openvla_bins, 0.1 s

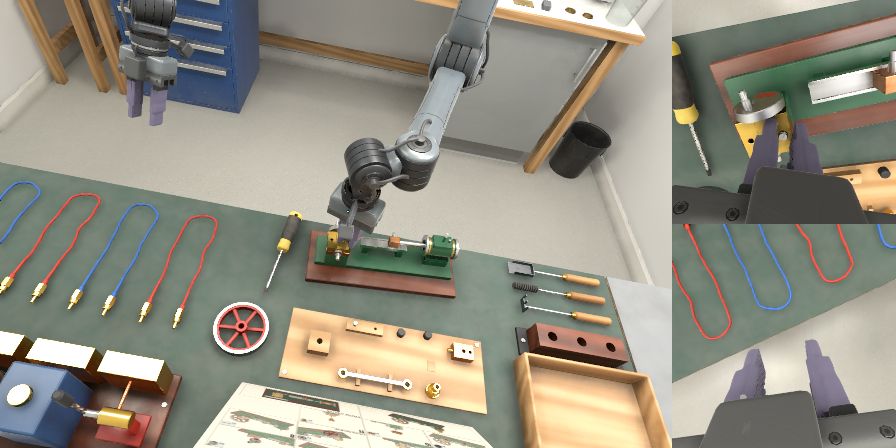R -386 -221 823, -28 84 46, -92 -38 14, 40. L 25 27 833, -13 60 79, 87 44 -19, 15. Base. Camera 768, 13 -60 -79

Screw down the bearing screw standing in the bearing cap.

128 128 128 128 128 128 108 129 128 128 133 101 93 40 128 128 128
